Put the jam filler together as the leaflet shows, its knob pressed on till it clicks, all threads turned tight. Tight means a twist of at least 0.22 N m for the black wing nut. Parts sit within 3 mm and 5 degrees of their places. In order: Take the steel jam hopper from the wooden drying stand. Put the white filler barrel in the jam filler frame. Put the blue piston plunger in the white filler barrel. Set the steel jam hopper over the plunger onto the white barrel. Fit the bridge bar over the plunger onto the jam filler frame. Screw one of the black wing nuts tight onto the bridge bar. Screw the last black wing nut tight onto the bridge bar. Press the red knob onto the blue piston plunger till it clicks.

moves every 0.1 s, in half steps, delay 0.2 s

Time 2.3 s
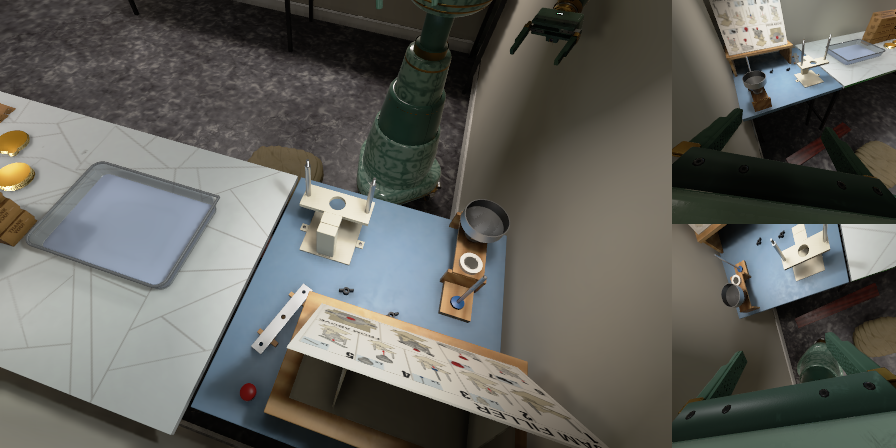C560 R541596445514593466409525534110e475518498 L639630461444547432433523571110e663622568

hold
B501498498
B505494493
B511488487
R498502496 B516482480
B520476474
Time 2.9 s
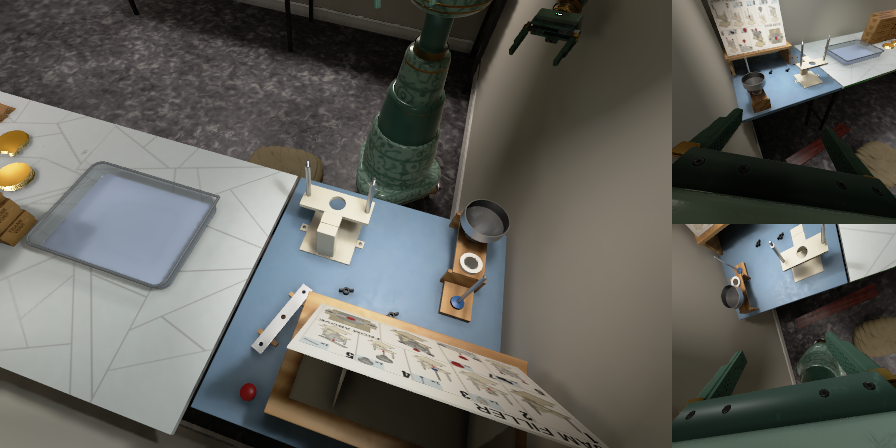C560 R538595444513593466410525535110e473518497 L637630458443547433434523572110e661622564

L498500496 B524471468
B528466463
B530463459
B532460457
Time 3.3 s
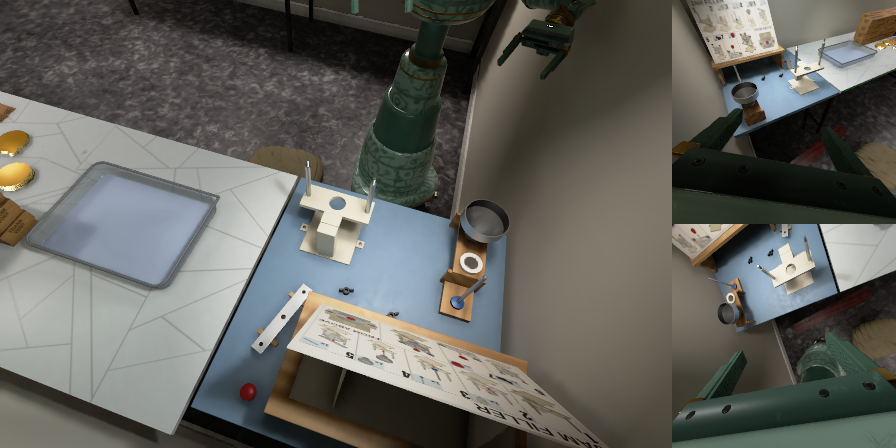C560 R524595437510593465413525542110e465519496 L623630444438547437440523577110e657622551

B533459456
B534458455
B533459455
B531461457
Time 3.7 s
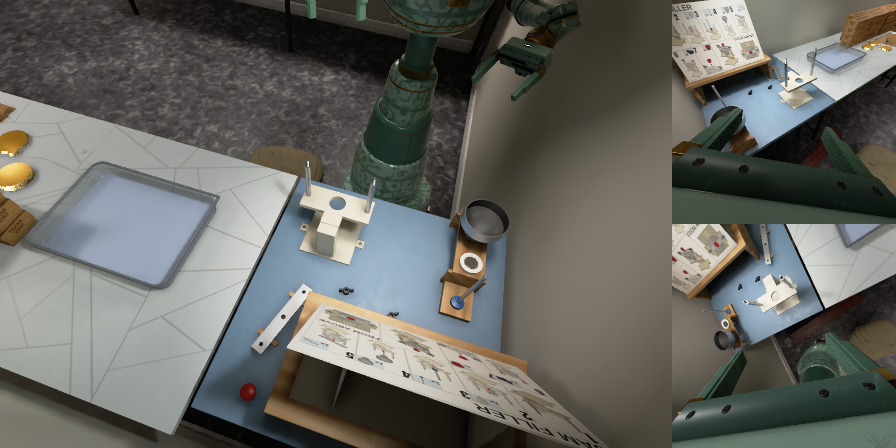C560 R499596428506593464419525552110e448519494 L598630423431547446450523584110e646622526

B529463460
B527467464
B524472469
B519477475
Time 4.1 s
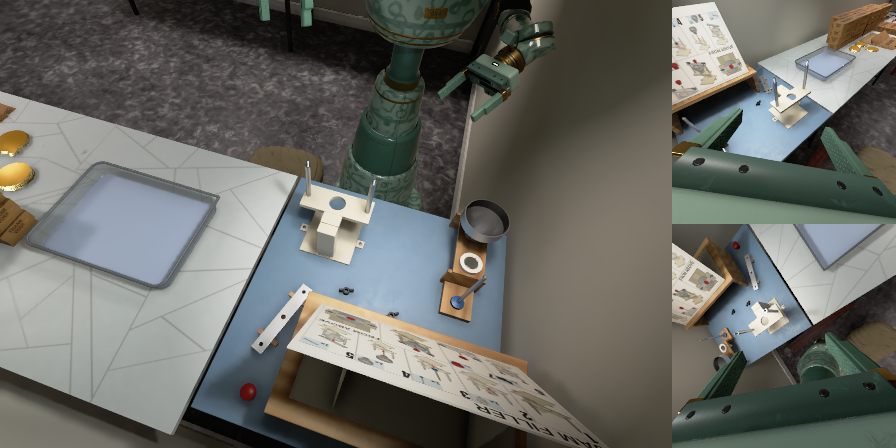C560 R474596424502593464426525562110e431519495 L572630406425547455460523589110e632622502

B515482481
B510489488
B504495494
hold
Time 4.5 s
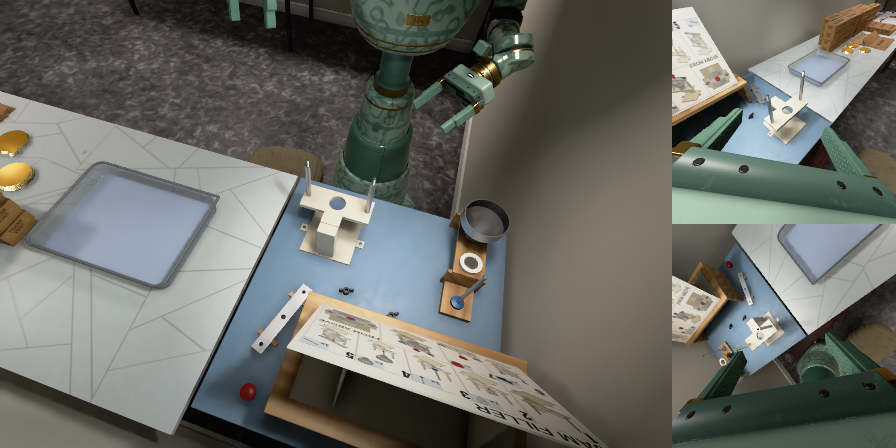C560 R459596422499593464430526567110e420519497 L555630397422548460467523592110e620622486

hold
hold
hold
hold
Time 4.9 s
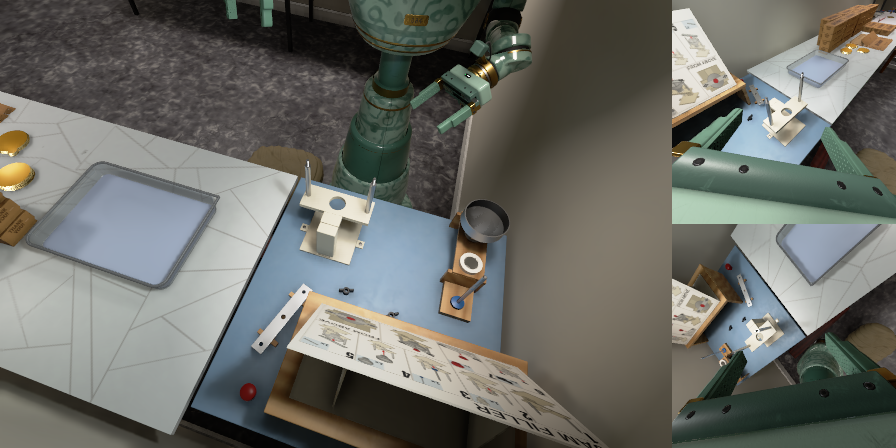C560 R459595423499593463431525567110e420519497 L555630398421547460467523592110e620622486

hold
hold
hold
R499502497
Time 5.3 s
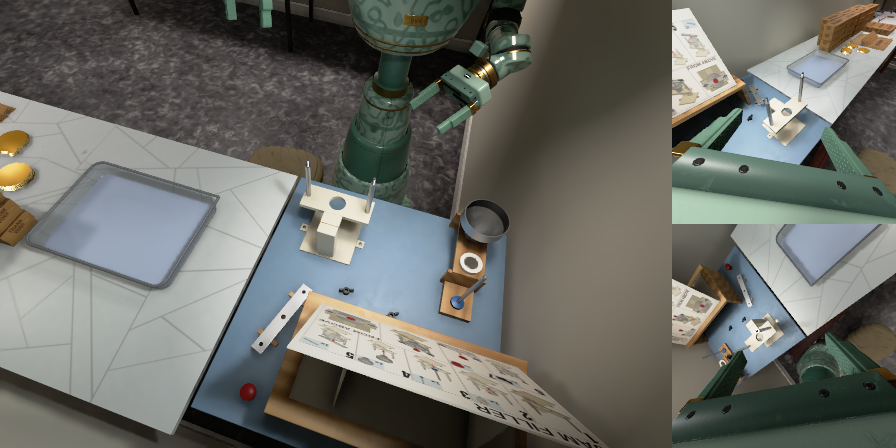C560 R459596422499593464431525567110e420519497 L555630397421547460467523592110e620622486

R499506490498496499500
R500514481494492499500e490532497
R503524472490490497500e486552492
R505534461488486497500e484568488
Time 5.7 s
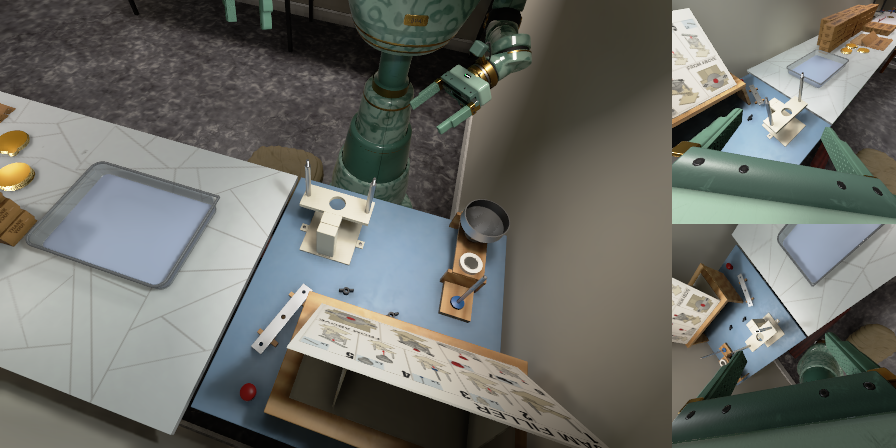C560 R459597421500593463429526566110e419519497 L555630397421547460467523592110e620622486

R511544451487482499500e485584475
R522556443486476501500e487600467
R534564439483472501500
R552572436482468503500
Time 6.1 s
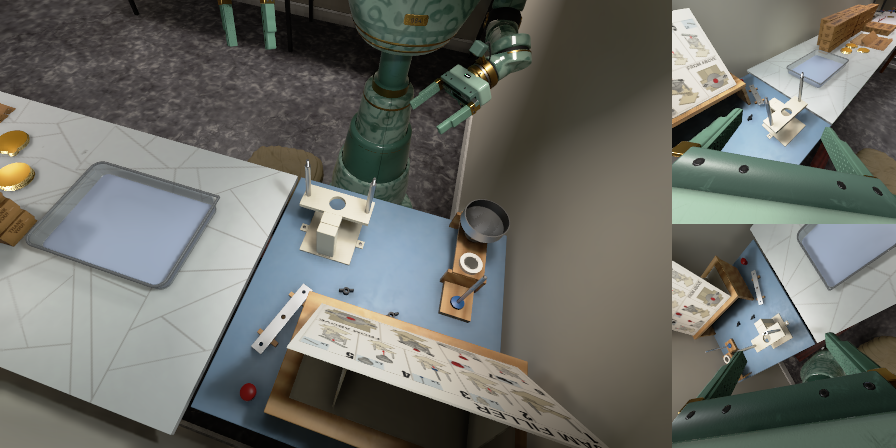C560 R461606411507589454422533553110e416539492 L555630397421547460467523592110e620621486

R571574433480464507500e519616441
R592576432479458511500e530612430
R613570432477454514500e545606422
R630564438475452515500e557600420
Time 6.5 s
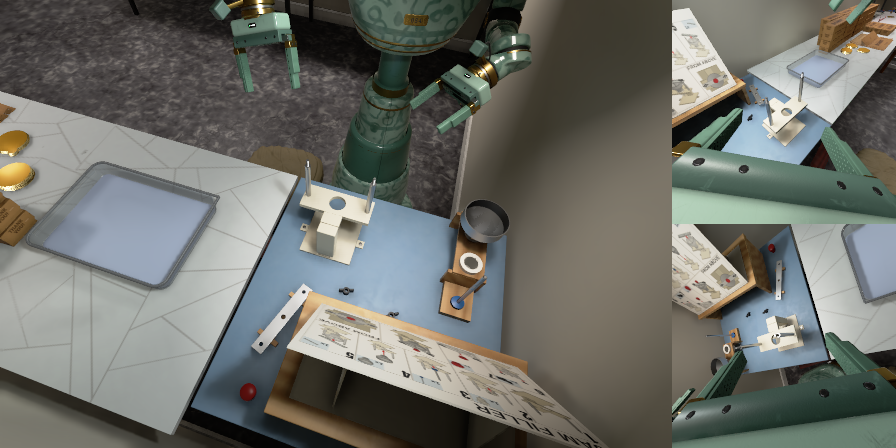C560 R475622397517583446410535526110e419562480 L555630397422547460467523592110e620621486

R641554447474450517500e566588421
R648540456472450520500e572574422
R649528466472450520500e575560426
R644516474472454520500e575546433
